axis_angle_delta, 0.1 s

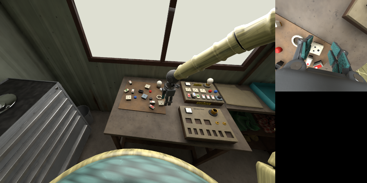R 681 -118 73, 0 0 -100, -96 -27 -1, 59. Base. Camera 131 13 690, 70 12 -71, 17 -99 0

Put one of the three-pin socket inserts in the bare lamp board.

position: 0.4 2.8 -0.8; rotation: 0.05 0.02 -1.00 4.5
base: 0.0 0.0 0.0
